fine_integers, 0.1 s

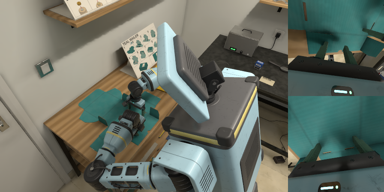R 518 -93 815, 0 -1 -100, 100 1 0, 102. L 401 21 834, 0 -35 -94, -2 -94 35, 50. Base. Camera 0 549 1802, 40 -57 -72, -81 -58 1
51810,-9318,81485,22072,22273,-89,10181,40148,2135,83449,27812,-338,21,4987,0,0,0

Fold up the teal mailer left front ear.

51679,-9335,80499,22101,22273,-184,10176,40279,2076,83223,27786,-327,21,4990,8,-6,-4
